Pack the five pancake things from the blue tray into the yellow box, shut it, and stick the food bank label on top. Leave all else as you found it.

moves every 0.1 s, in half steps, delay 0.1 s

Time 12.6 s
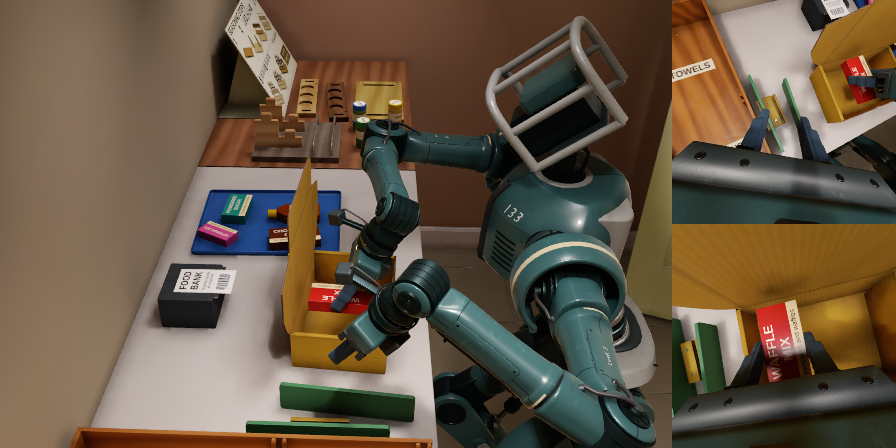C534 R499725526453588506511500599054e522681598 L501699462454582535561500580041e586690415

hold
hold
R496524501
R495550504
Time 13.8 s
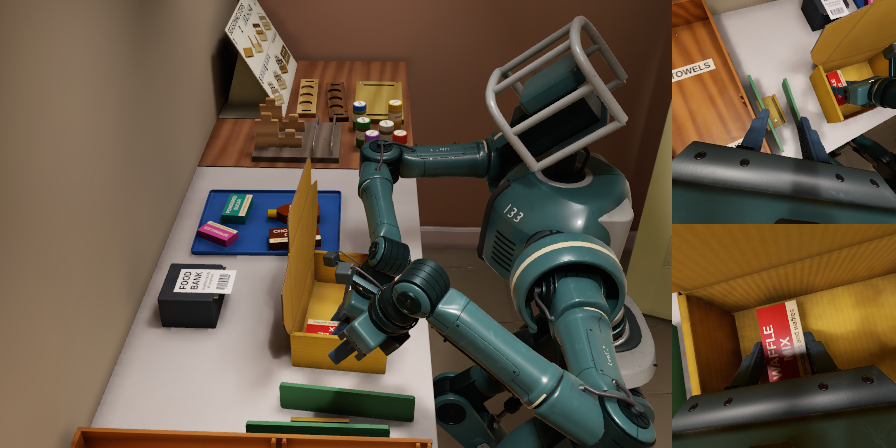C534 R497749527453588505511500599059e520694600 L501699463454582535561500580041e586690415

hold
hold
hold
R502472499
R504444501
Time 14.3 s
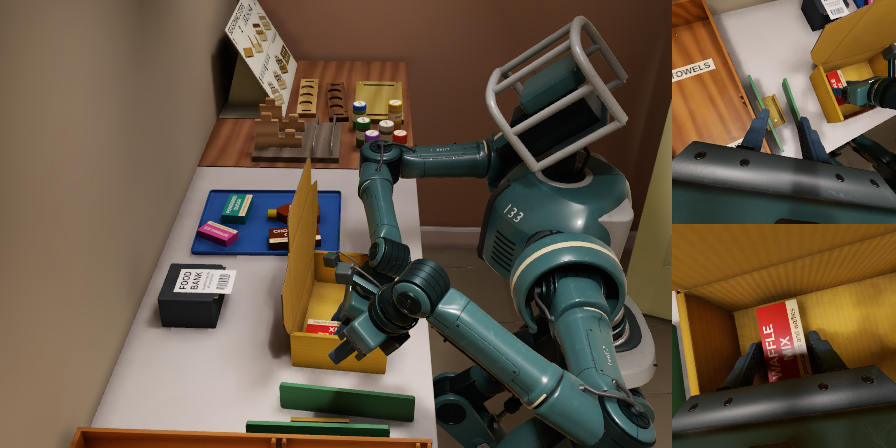C534 R497749527453588505511500599067e520694600 L501699463454582535561500580041e586690415

R506422500
R509414501
R509426514
R506446532499498498500
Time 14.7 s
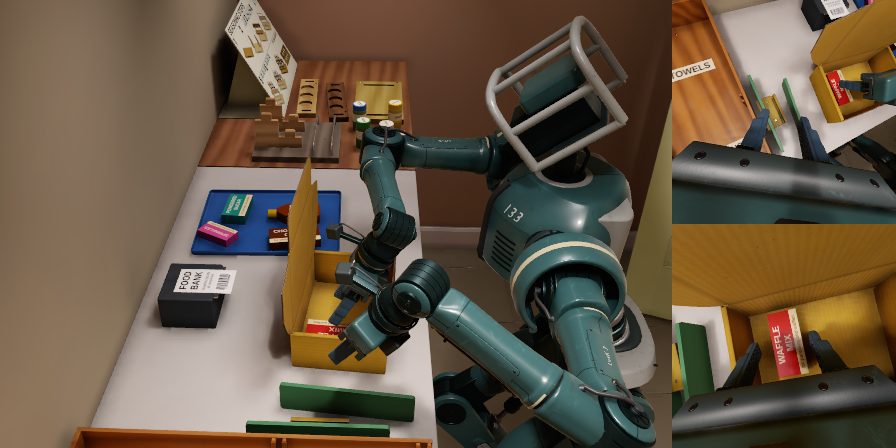C534 R498732528453588505511500599067e521686600 L501699462454582535561500580041e586690415

R505472555
R503488577500498500497
R504498593500498500497
R506500601500498500500
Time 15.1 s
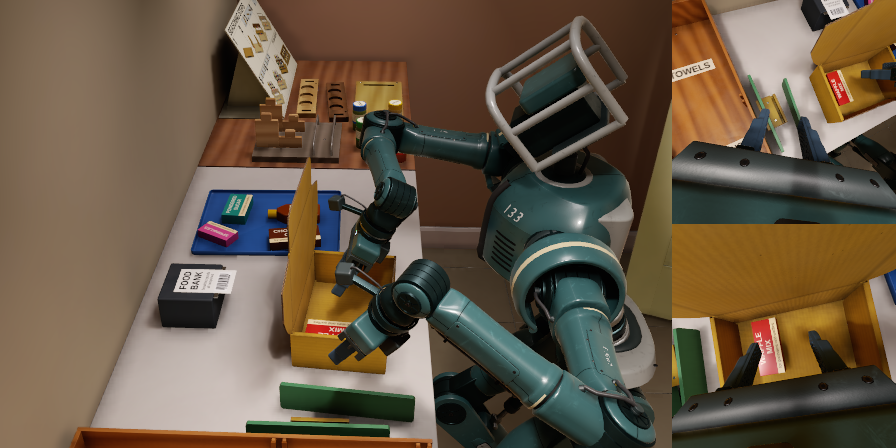C534 R499726542453588504509501600067e521683612 L501699462454582535561500580041e586690415

R507500603502498499500
R504500601502498499500
R504502601500498500500
R504502601500496500500
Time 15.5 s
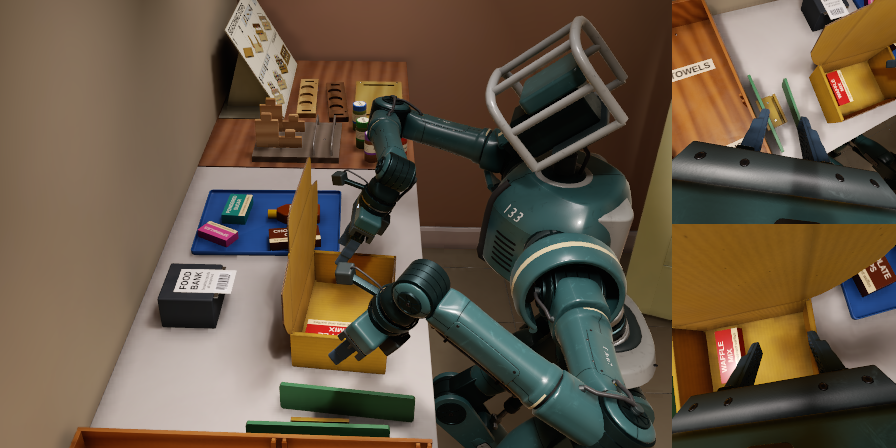C534 R500726564453588503507501600064e526684635 L501699463454582535561500580041e586690415

R505500603e561502596
R504500601502498499500
R504500601502498499500
R500502602500498500500
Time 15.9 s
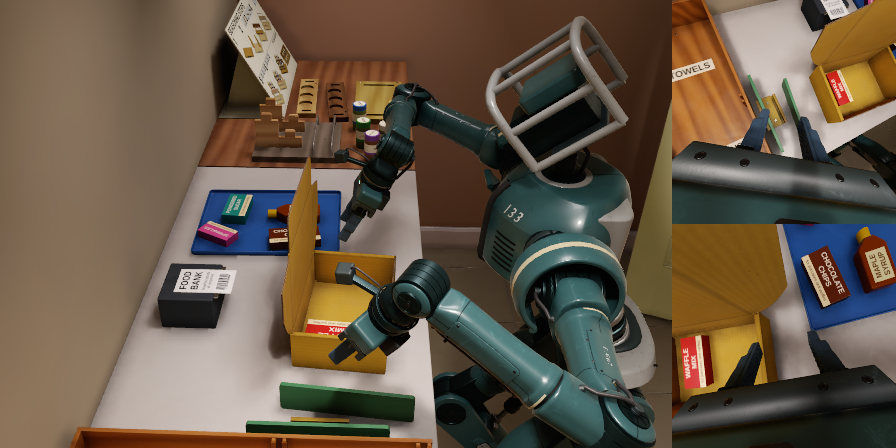C534 R501726587453588502505500600064e540686657 L501699463454582535561500580041e586690415

R492504601500498500500
R481506600502496499500
R464508595
R450512589500498500500
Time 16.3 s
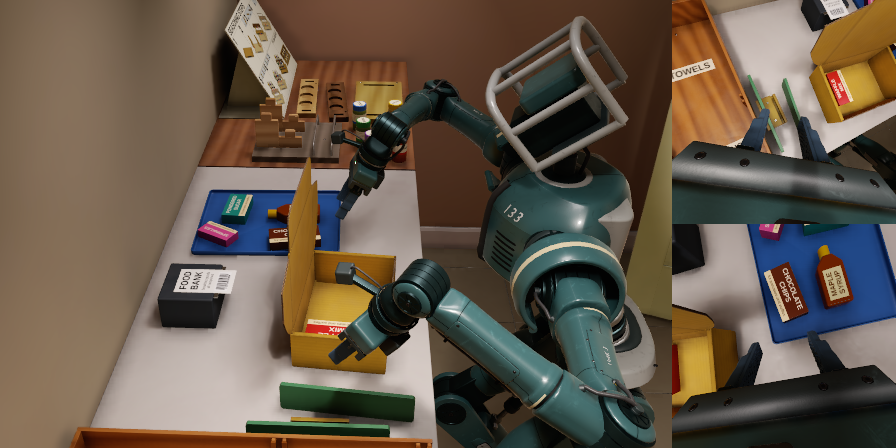C534 R498727609453588501502500600064e558691673 L501699463454582535561500580041e586690415

R437516580501498502500
R432518571501496502500
R428518566e500504500
R433518561502498499500e490500495
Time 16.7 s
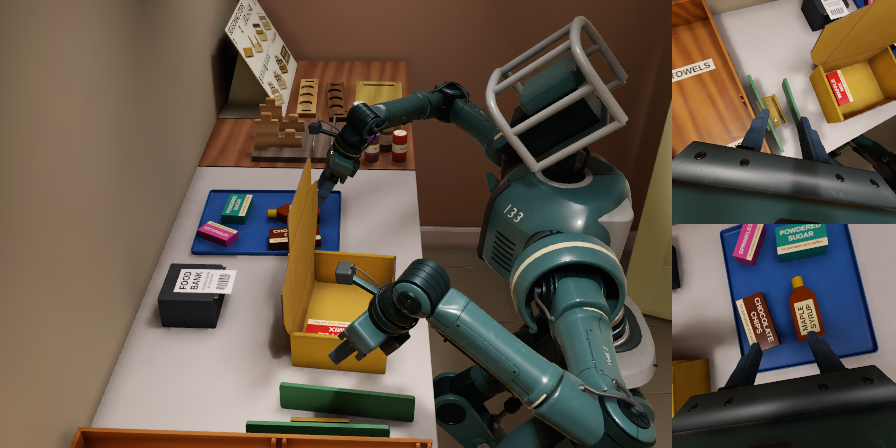C534 R484731626453588499500501600064e565694677 L501699463454582535561500580041e586690415

R448514543
R466506525
R485502511
hold
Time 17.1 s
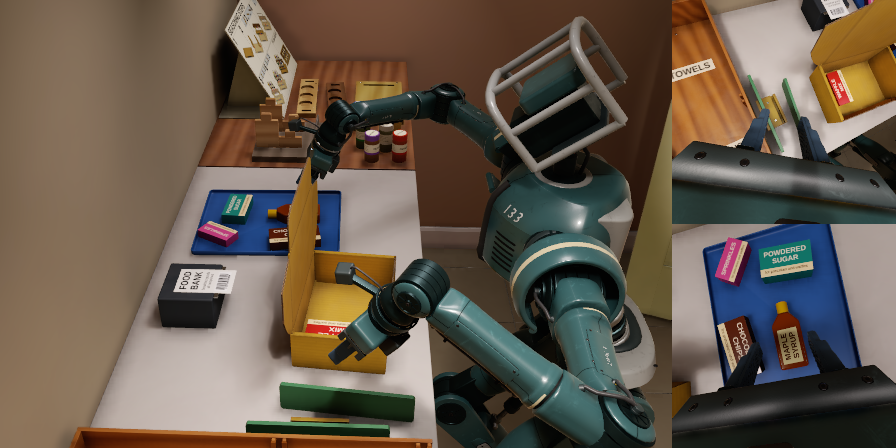C534 R474733635454589500499500600064e563694676 L501699463454582535561500580041e586690415

R499500498
hold
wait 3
R496520501500498500500
R492538502
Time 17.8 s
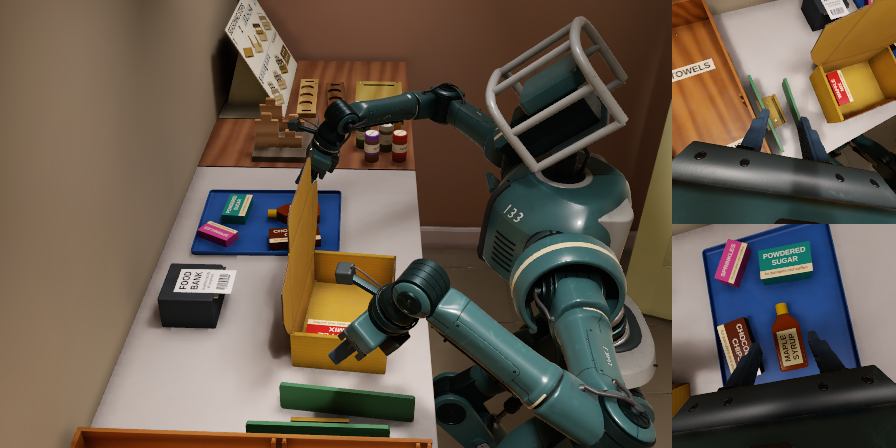C534 R474734635453588500499500600064e563694676 L501699463454582535561500580041e586690415

R493548504
R495546504
R496542501
R498536501
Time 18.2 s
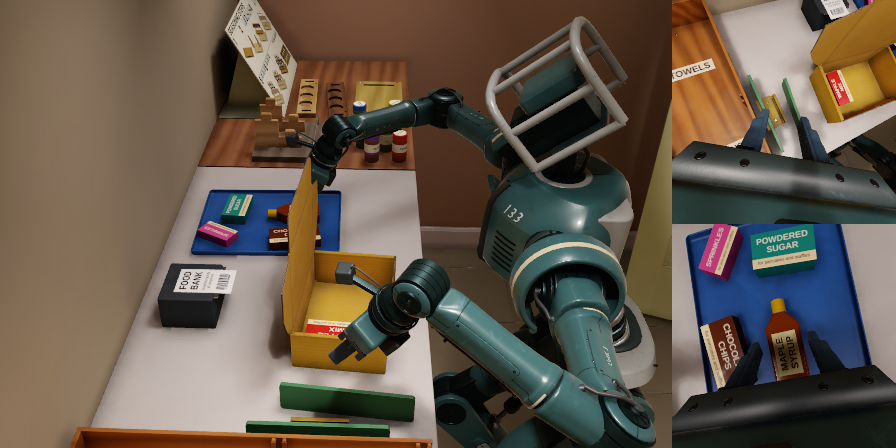C534 R473744636453589499498500600064e563697676 L501699463454582535561500580041e586690415

R500530500
R500522500
R500512500
R500504500
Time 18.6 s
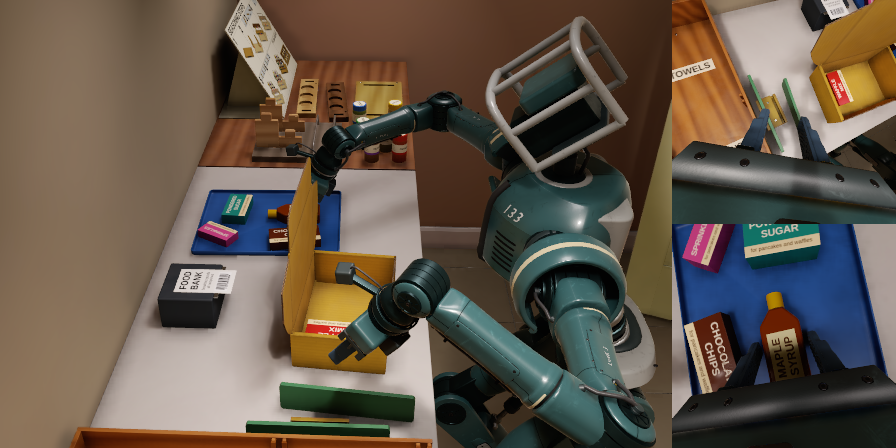C534 R473750636453589499499500600064e563699675 L501699463454582535561500580041e586690415

hold
R500500500500498500497
R500500500500498500497
R500500500500500500497
hold
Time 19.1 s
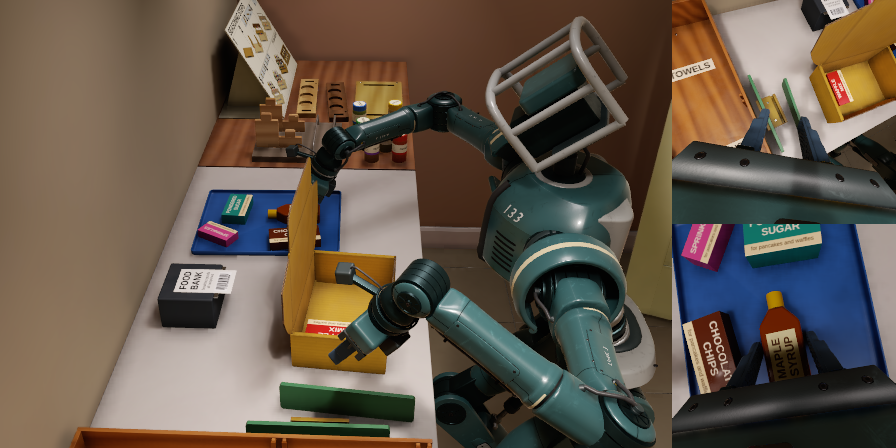C534 R473750636453588499498500600061e563699676 L501699463454582535561500580041e586690415

R500500500500500500497
hold
R500500500500500500497
hold
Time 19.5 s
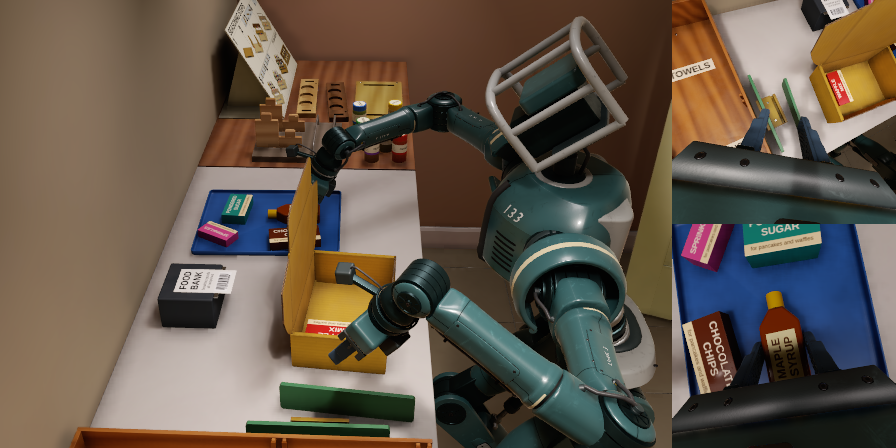C534 R473750636453588499498500600055e563699675 L501699463454582535561500580041e586690415

R500500500500500500497
hold
R500500500500500500497
R500500500500500500497
R500500500500500500497
R500500500500500500497
R500500500500500500497
R500494500500500500497
R500472500500500500497
R502448499498500501497
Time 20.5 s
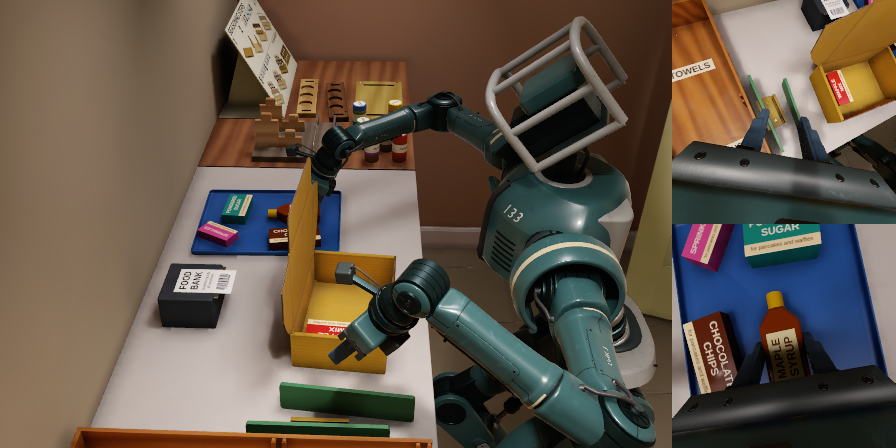C534 R473749636454589499498500600052e563699675 L501699463454582535561500580041e586690415

R511436495500500500497
R525440486500502500497
R546454471500502500497e518482509
R565470461500502500497e524486509
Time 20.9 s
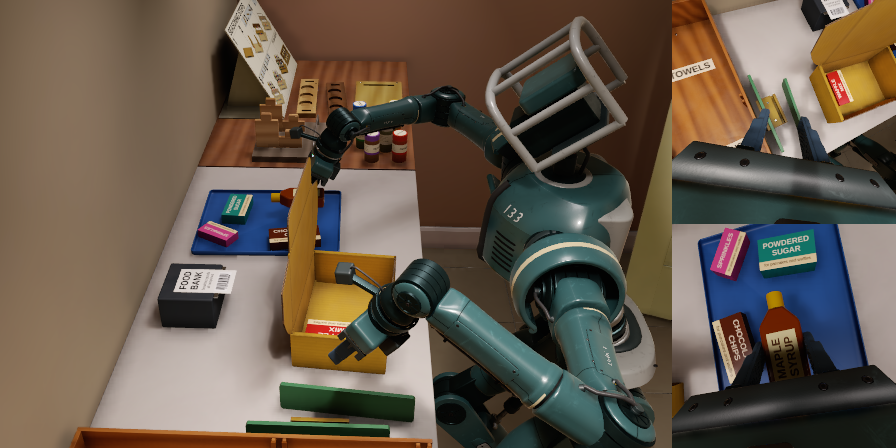C534 R476737633453588499499500600052e564696676 L501699463454582535561500580041e586690415

R578478453e529486512
R585482449500502500500e524492509
R586482446499504498500e514496506
R585482442e504490501
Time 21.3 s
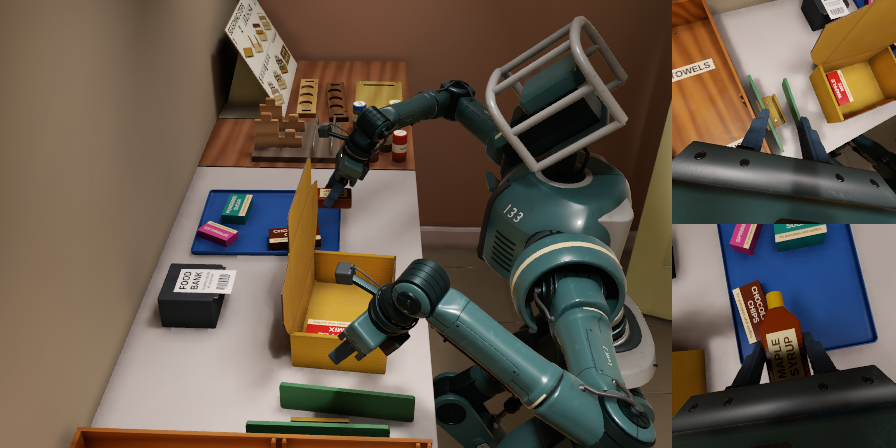C534 R494732623453588500500500600052e569693679 L501699463454582535561500580041e586690415

R580484435500502492500
R573486425500504485500
R556488411500504485500
R539490404503504489500
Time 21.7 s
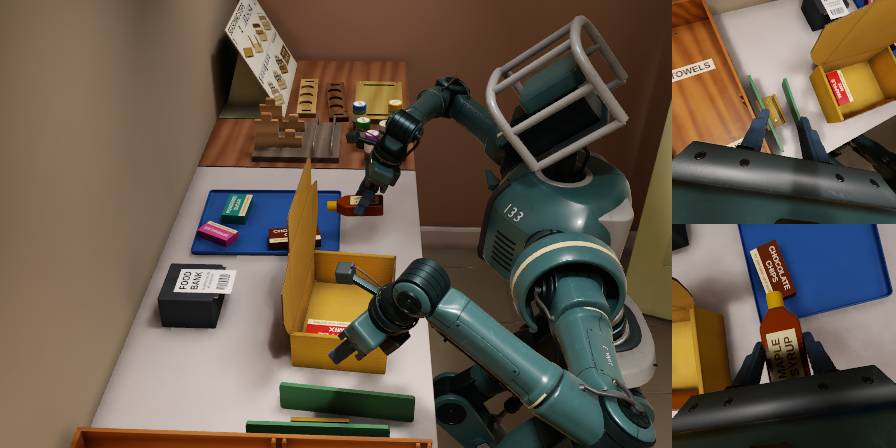C534 R511728608459591502503500600052e565691677 L501699463454582535561500580041e586690415

R517492399504504499500
R499496396500504508500e403476417
R487498397497502511500e416480413
R483498397497500511500e425484408
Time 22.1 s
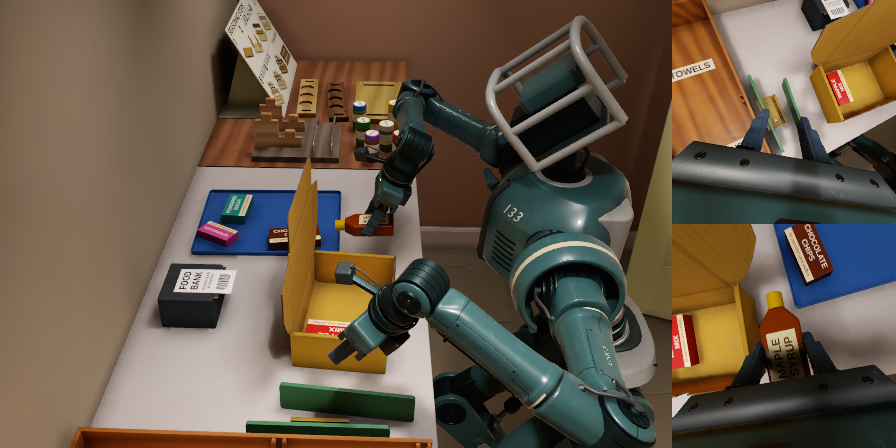C534 R514727586458590504506498600052e543686661 L501699463454582535561500580041e586690415

R481498397496502508500e436484401
R481498397
R481498397498502501497
R483498397500502500497
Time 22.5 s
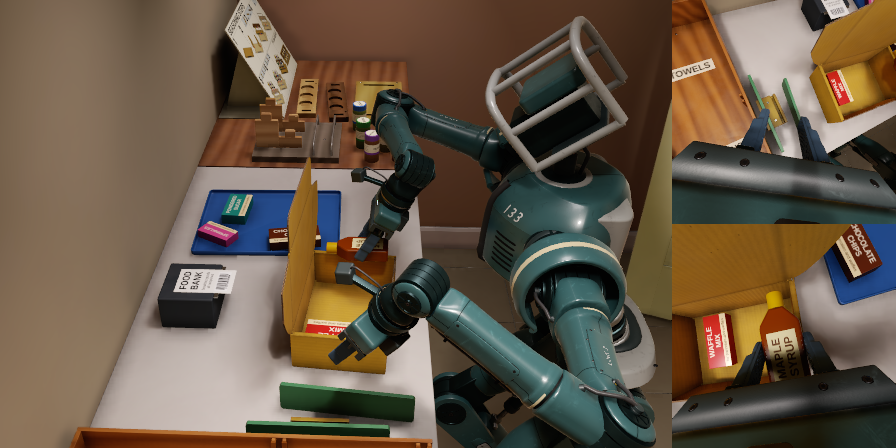C534 R509726563454589504508500600052e528682639 L501699463454582535561500580041e586690415

R483500398500502500497
R483500398498502501497
R482498401498502501500
R482498409
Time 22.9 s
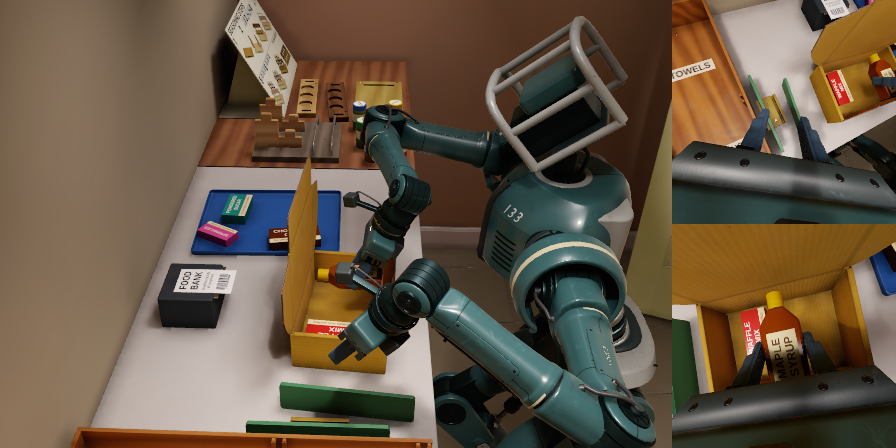C534 R506727540454589505510500599052e522681615 L501699463454582535561500580041e586689415

R487498431
R491498457500502500497
R494498481500502500497
R498498494499500503497
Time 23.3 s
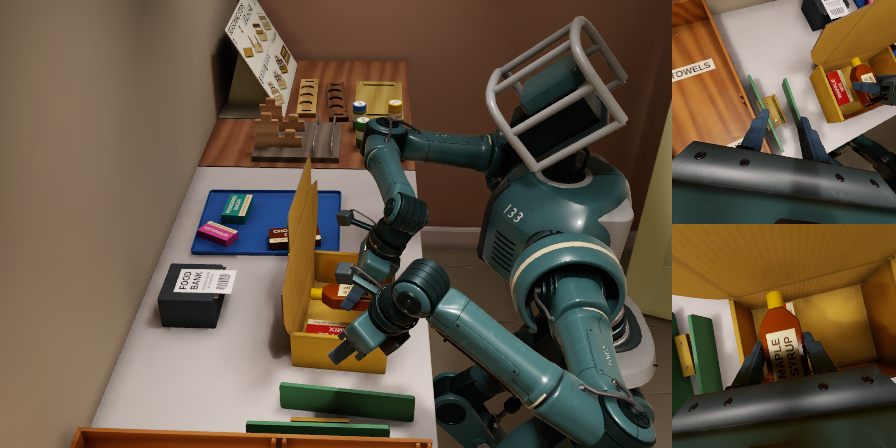C534 R503726527454589506512500599052e522681600 L501699463454582535561500580041e586689415

R500498500499498503497
R501500502500498500497
R501500502500500500497
R500500500500500500497
R500498500500500500497
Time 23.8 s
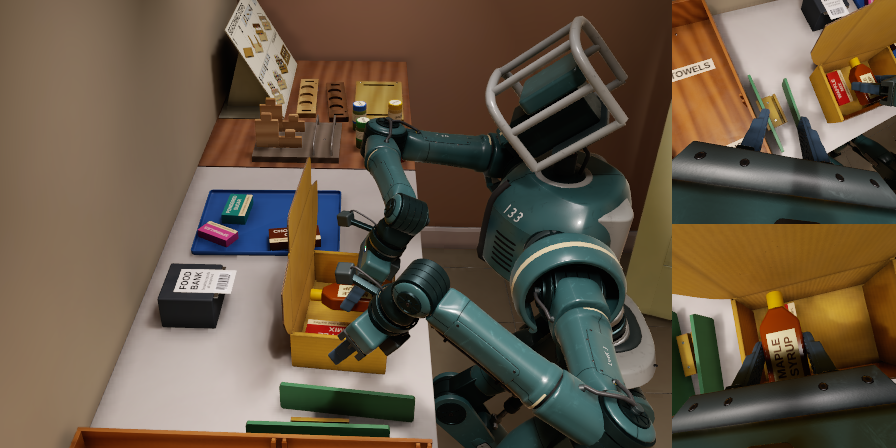C534 R503726527453588505511500599052e522681599 L501699463454582535561500580041e586690415

R500498500500500500497
R500502500500500500497
R496518501500500500497
R492538500
R488552502
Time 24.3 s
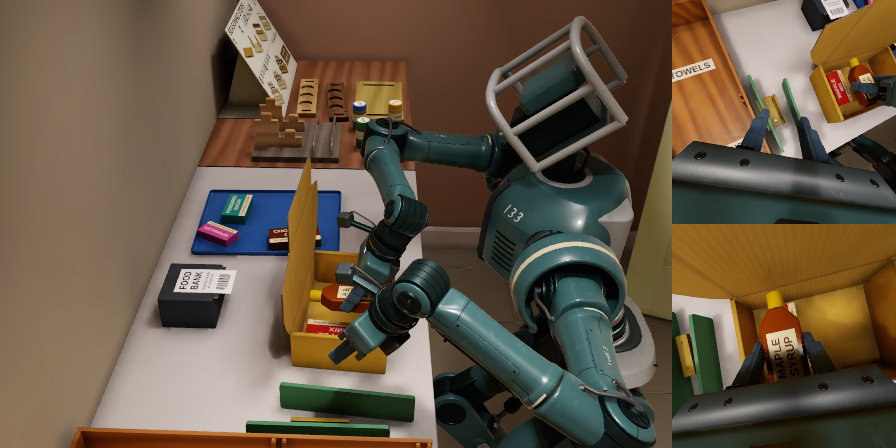C534 R503728527453588505511500599052e521682599 L501699463454582535561500580041e586690415

R488558502
R490552501
R494540502
R498528501
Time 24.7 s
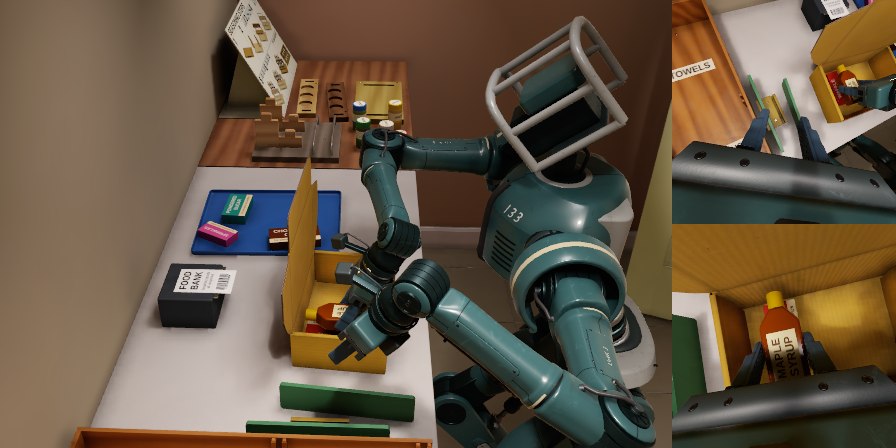C534 R500740527453588505511500599052e521688600 L501699463454582535561500580041e586690415

R500520500500500500513
hold
R500502500
hold
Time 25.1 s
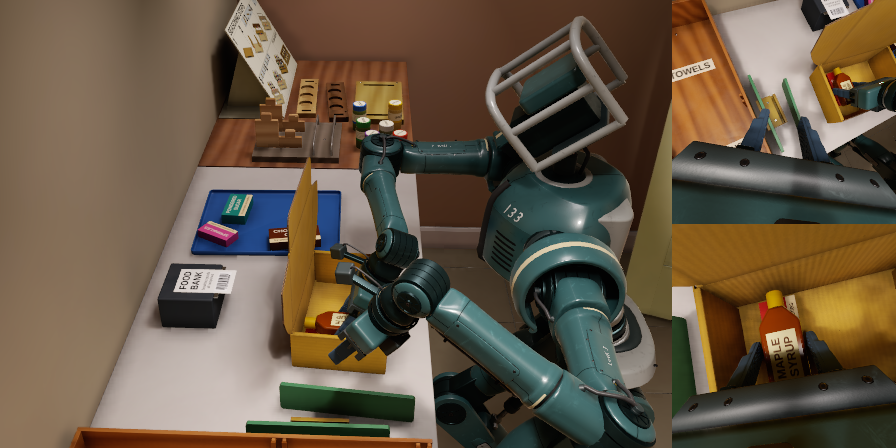C534 R500745527453588505511500599065e520690600 L501699463454582535561500580041e586690415

hold
hold
R504470499
R508440500
R510426505
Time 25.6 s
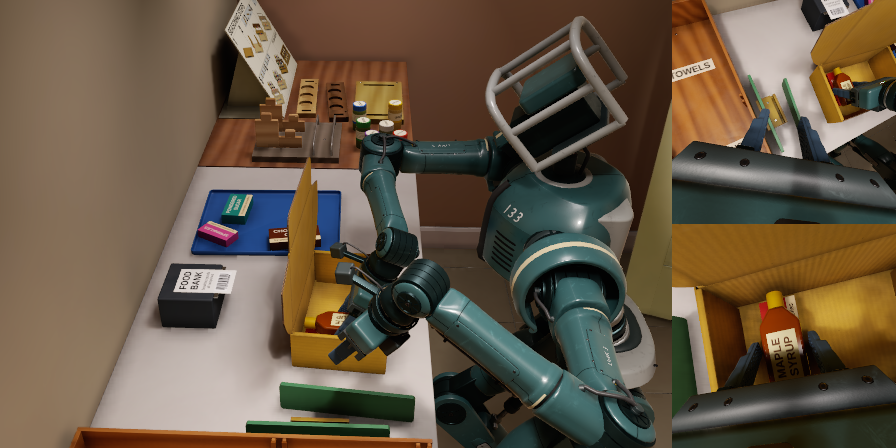C534 R500742527453588505511500599065e520689600 L501699463454582535561500580041e586690415

R509428514
R505448536500498500500
R502470562500496500505
R501488585500494500500
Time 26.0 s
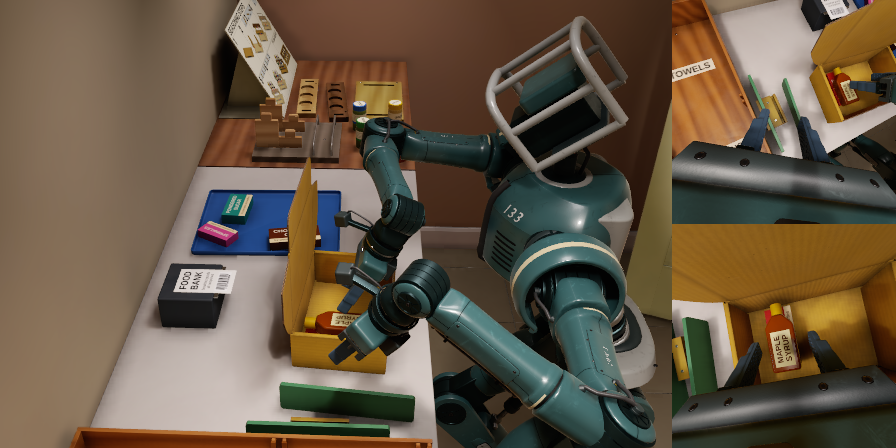C534 R502728531453588505510500599065e521682604 L501699462454582535561500580041e586690415

R500496602500494500500
R500502609499494498500
R500502609501494497500
R502502608502494499500
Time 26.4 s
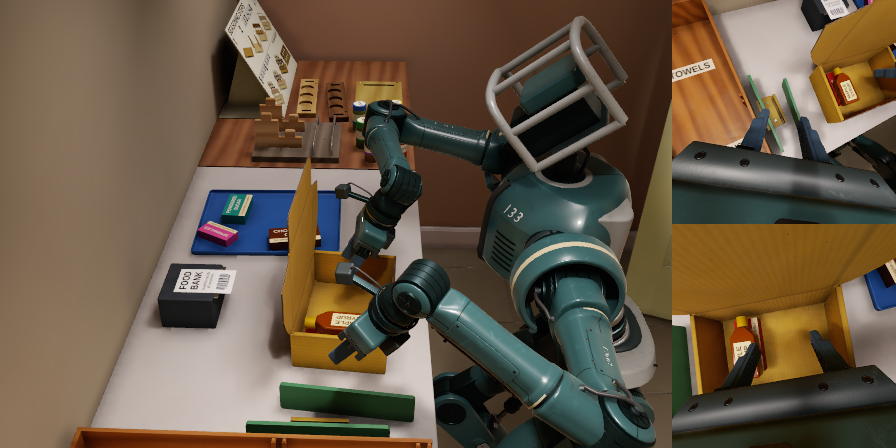C534 R502726552453588502505501600070e524682627 L501699463454582535561500580041e586690415

R502500608502494499500e553504609
R501500611500494500500
R500500609500494500500
R500500609502494499500
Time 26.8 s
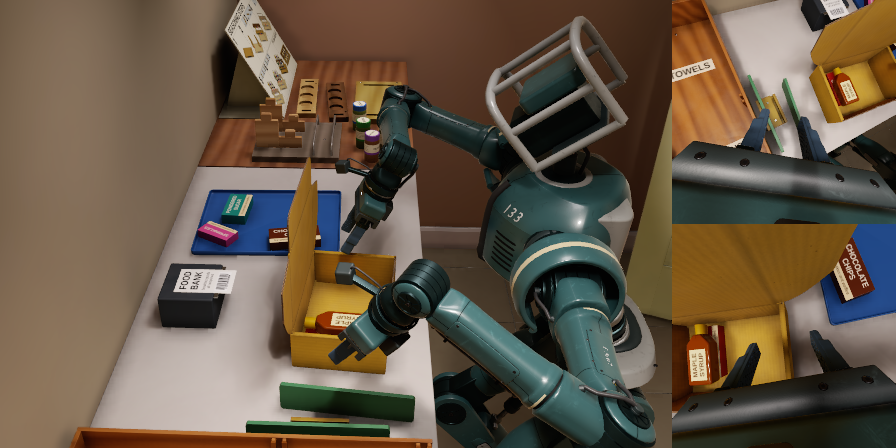C534 R502726577453588500500501600070e535684652 L501699463454582535561500580041e586690415

R498500607502492499500
R486504603500492500500
R472508592500494500500
R446514569502494499500e539508526
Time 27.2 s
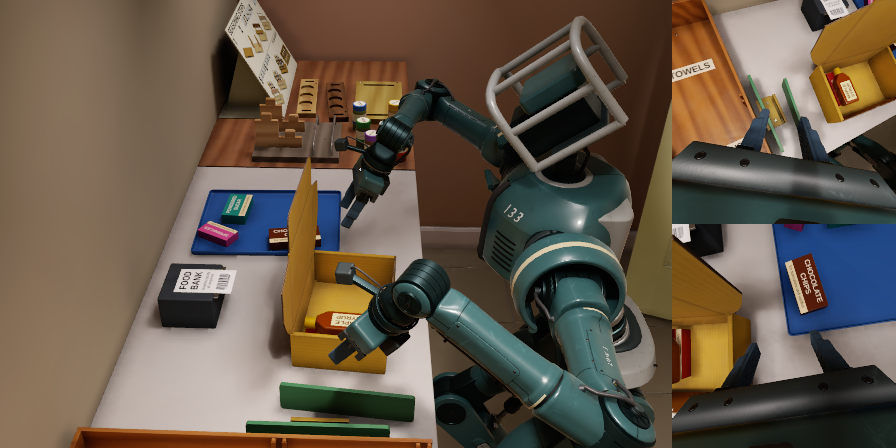C534 R501726600454589497494501600070e555689671 L501699463454582535561500580041e586690415

R422518545502494499500
R407522523500494500500
R404524509500494500500
R423518503501494502500
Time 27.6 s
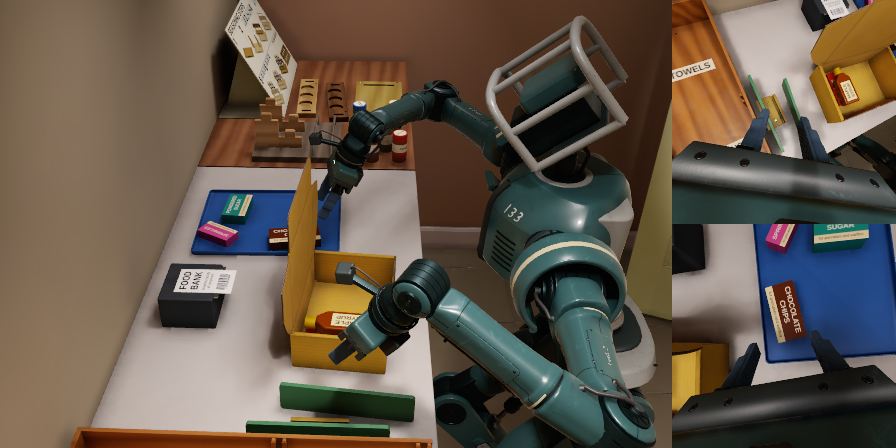C534 R486730611455589495489501599070e557692672 L501699463454582535561500580041e586690415

R452512500
R477504499
hold
R499500498500500500500
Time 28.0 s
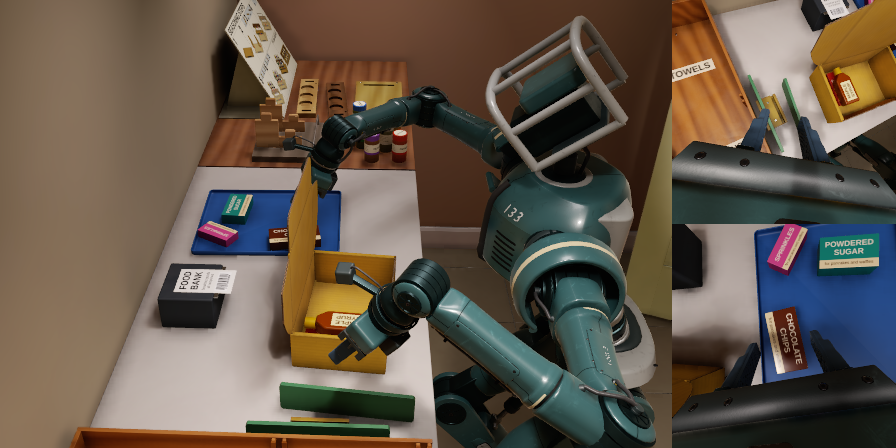C534 R474733612455589494487500599070e551693669 L501699463454582535561500580041e586690415

hold
R500500500
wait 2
R496520499500500500497
R491540499
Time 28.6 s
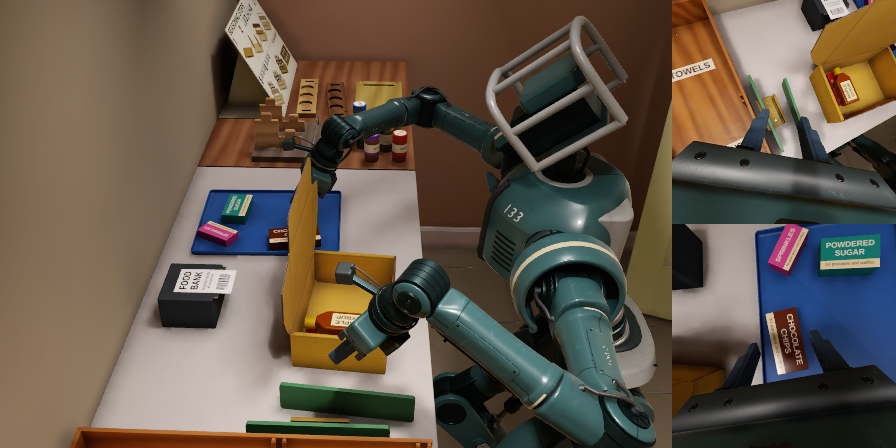C534 R473734611454589494487500599070e551693669 L501699463454582535561500580041e586690415

R489548499
R490548501
R494544500
R497536499
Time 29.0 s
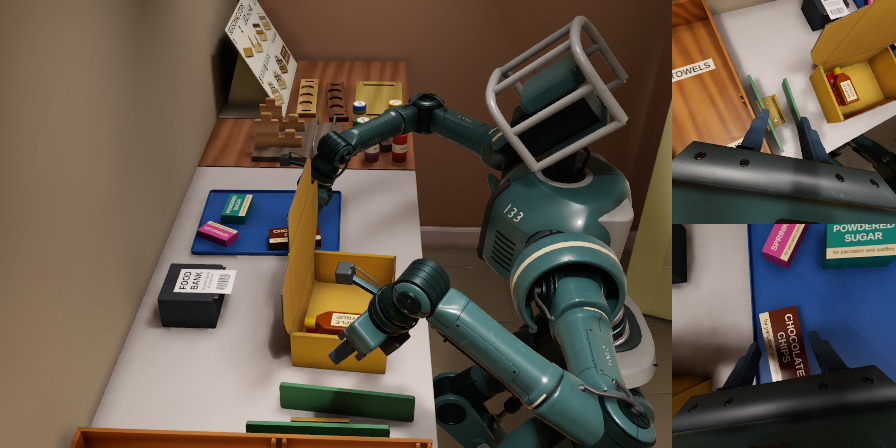C534 R471744611455589494487500599067e550697668 L501699463454582535561500580041e586690415

R500530500e500502500
R501524502
R500512500
hold
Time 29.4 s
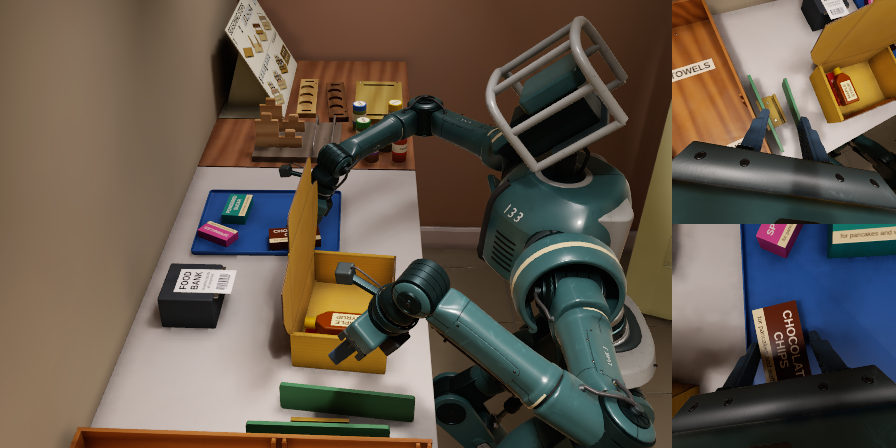C534 R471750611455589494486500599067e550698668 L501699463454582535561500580041e586690415

hold
R500498500500500500497
hold
R500500500500500500497
